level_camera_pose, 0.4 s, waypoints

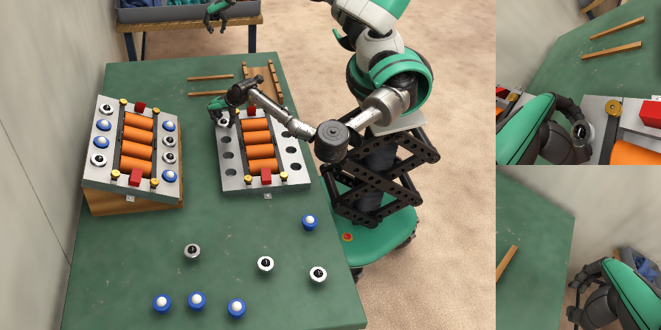R -131 921 1749, 0 100 0, -99 0 16, 27, tips 14 25 124, 24 68 126, 6 67 126, -10 40 65, -21 39 59. L -87 1016 1264, -1 100 0, 79 1 -62, 39, tips 15 -20 124, 24 -73 125, 7 -74 125, -10 -43 56, -22 -41 51. Base. Camera 1061, 0 70 72, 100 0 0
R467730687500600500401500516027t500500500i500500500m500500500r500500500l500500500 L478754566499600500579501438039t500500500i500500500m500500500r500500500l500500500 B500500500

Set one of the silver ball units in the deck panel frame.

R467730687499600500401499516026i501500500m500499499l500500499 L478753566499600500579501438043t500502500i500498500m500497500r500501500l501500500
